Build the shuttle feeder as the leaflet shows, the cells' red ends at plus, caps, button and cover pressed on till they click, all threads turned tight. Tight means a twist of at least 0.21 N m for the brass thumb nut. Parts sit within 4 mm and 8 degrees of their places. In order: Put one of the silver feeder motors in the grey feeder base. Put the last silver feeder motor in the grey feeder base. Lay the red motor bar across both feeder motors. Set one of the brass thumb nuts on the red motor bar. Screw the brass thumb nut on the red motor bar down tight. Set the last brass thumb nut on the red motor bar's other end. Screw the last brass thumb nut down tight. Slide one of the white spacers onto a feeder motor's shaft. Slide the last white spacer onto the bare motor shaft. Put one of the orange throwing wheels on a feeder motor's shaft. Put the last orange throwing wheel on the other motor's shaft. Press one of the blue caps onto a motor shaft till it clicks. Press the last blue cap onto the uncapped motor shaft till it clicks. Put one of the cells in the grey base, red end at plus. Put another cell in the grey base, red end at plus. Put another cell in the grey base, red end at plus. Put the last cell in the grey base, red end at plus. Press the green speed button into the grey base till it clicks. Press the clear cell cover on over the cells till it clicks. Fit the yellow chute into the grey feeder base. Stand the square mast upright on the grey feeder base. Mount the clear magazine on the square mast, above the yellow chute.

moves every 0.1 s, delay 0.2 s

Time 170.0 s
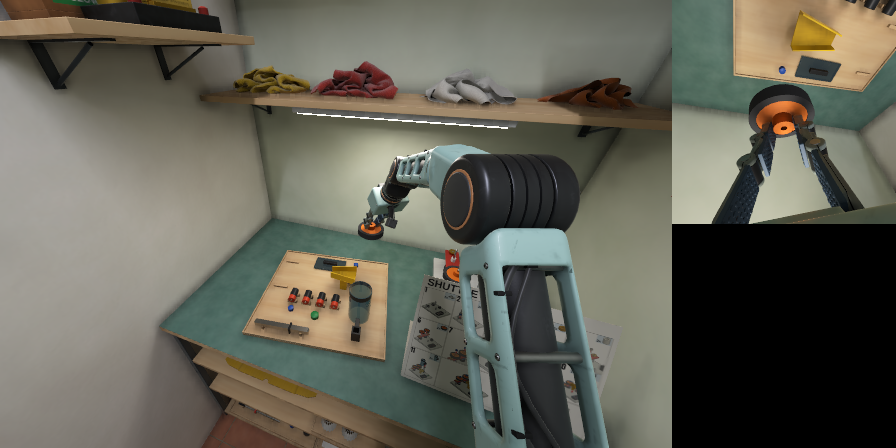C534 R531617425486585551404500473027e541530306

R554498504501506500500
R555500504501507500500
R553502503500506500500
R554503504500506499500e524513506
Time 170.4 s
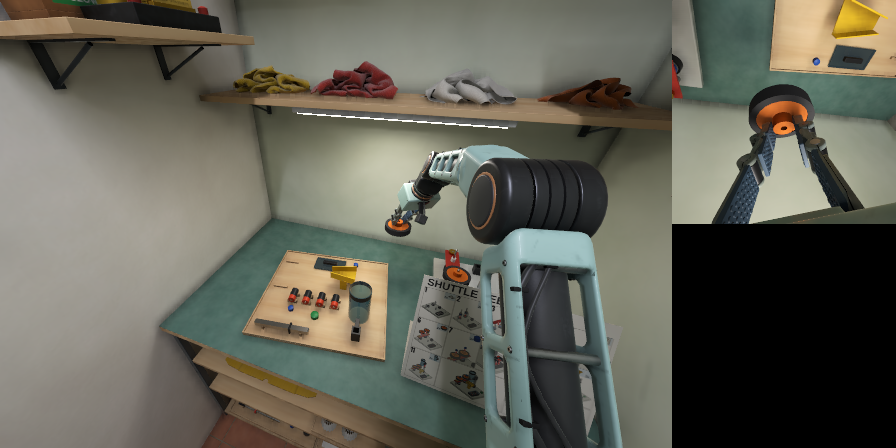C534 R558615427491585552401500484027e549532307

R554505504500506499500e525515507
R554506504501505500500e523517508
R553509504501505500500e523519509
R554513504501505500500
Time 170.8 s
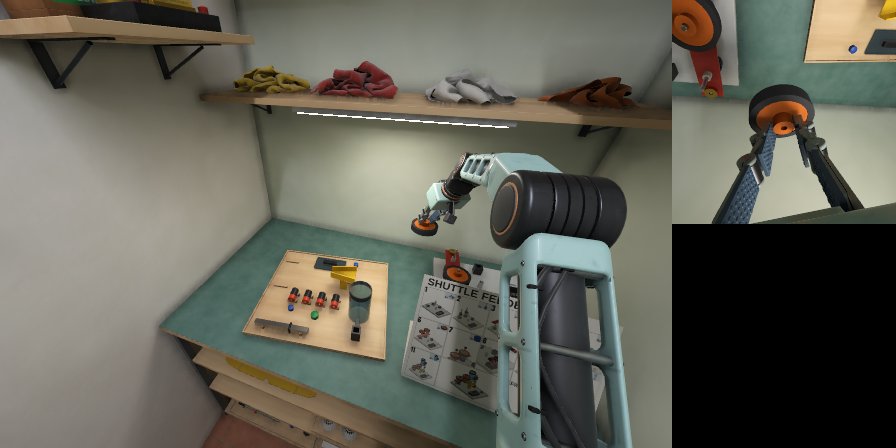C534 R581617428497585552400500493027e559538309

R551519503500504500500
R546525503
R535532503501501499500
R524536502
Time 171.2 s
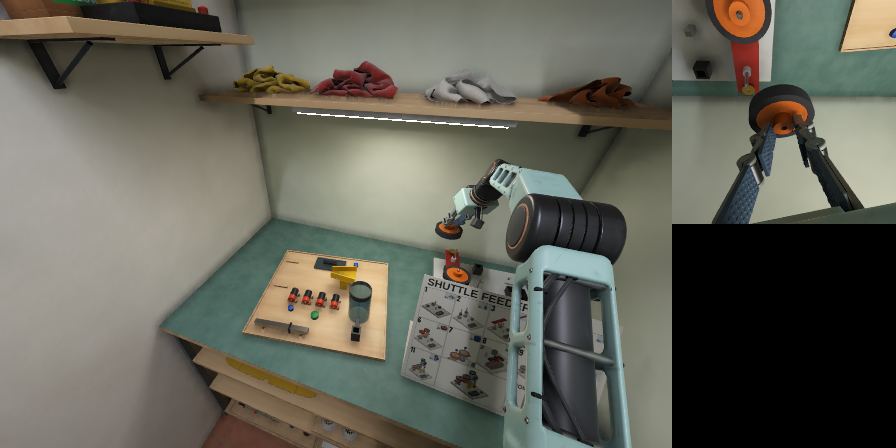C534 R602621429499585553400500499027e569548313

R512529501
R505519500
R501509500
hold
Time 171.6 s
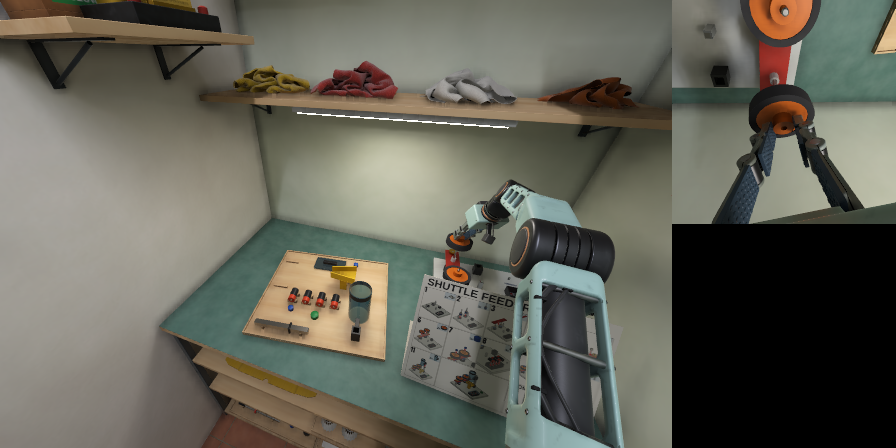C534 R616637430500585553400500500027e576559316

hold
hold
R499504500
R499508500
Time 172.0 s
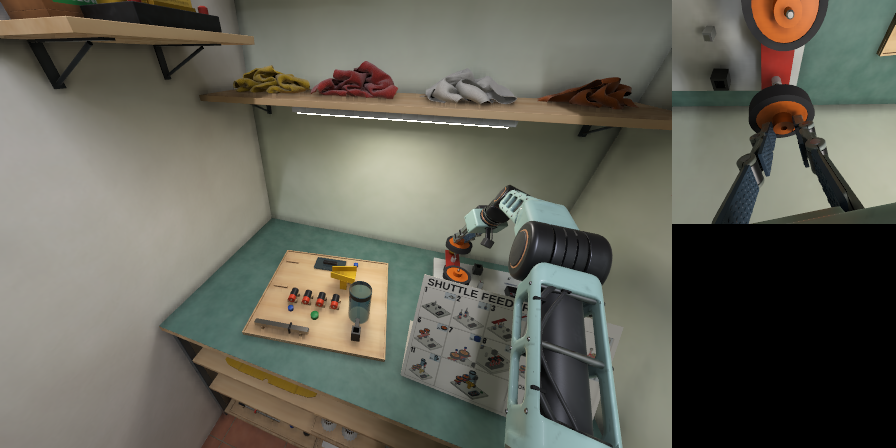C534 R616639430500585553400501500027e577560317

R500509500
R500506500
R500505499
R500504499
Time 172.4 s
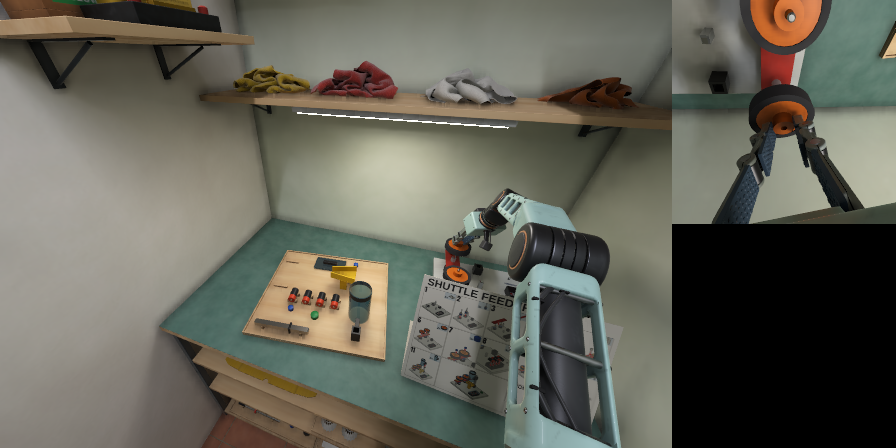C534 R616642430501585553400501500027e577561317

R500503500
hold
hold
hold
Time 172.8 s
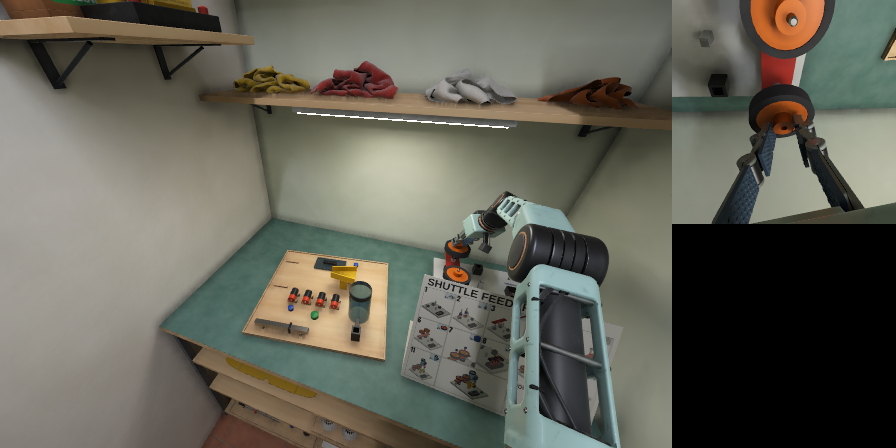C534 R616644430500585553400500500027e577561317

R500506500
R500513500
R500518500
R500519499
R500515500
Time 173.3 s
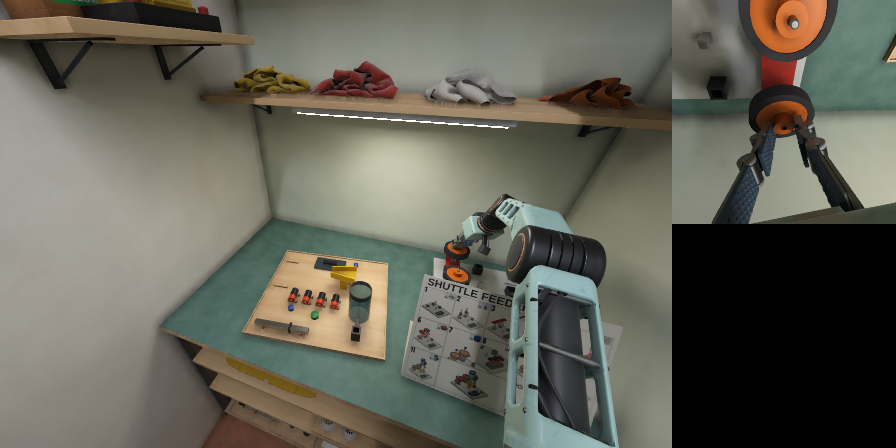C534 R616646430500585553400500500027e577563318

R500509500500500500511
hold
hold
hold
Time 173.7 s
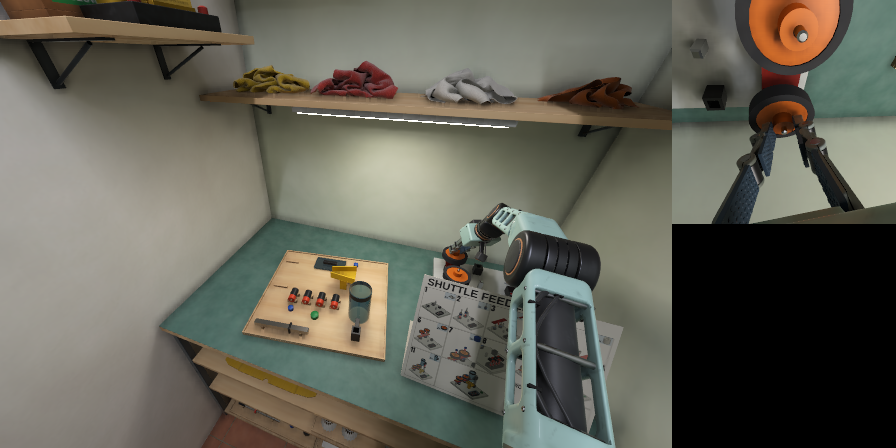C534 R616653430500585553400500500028e578566318

R500501500
hold
hold
hold
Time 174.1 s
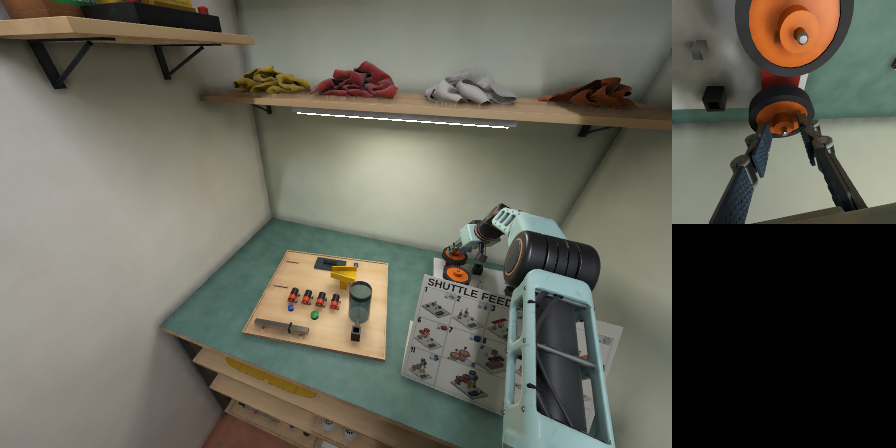C534 R616653430500585553400500500038e578566319

R500492500
R498483500
R488477501
R477477503
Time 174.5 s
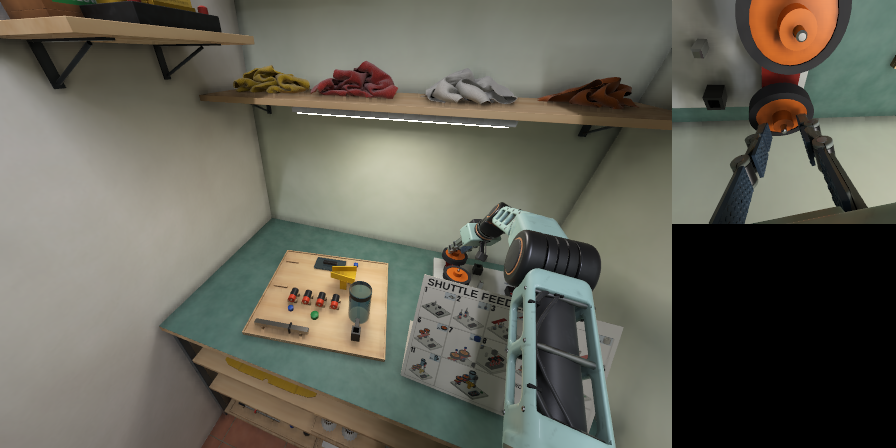C534 R616651430500585553400500500038e578565318

R463482505500498500500
R454487506500497500500
R448491506500496500500
R447494506500495500500
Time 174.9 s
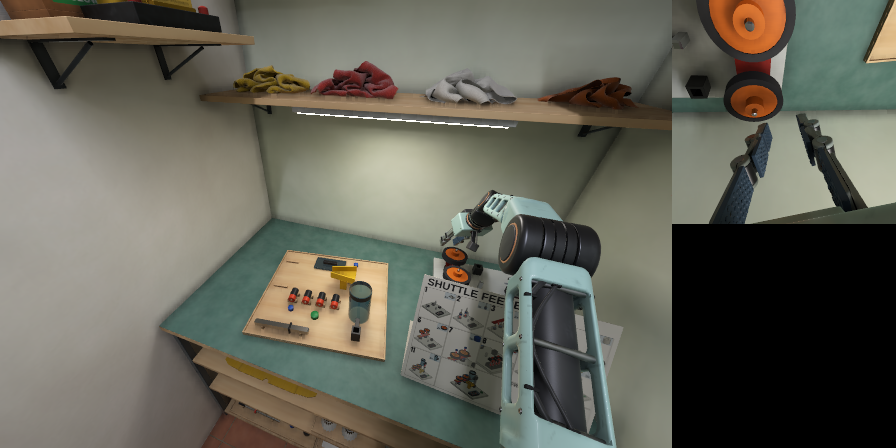C534 R604642432499585553400500498038e572557318

R448498506499494500500
R448500507499493500500
R446500507500493501500
R447501506500494501497
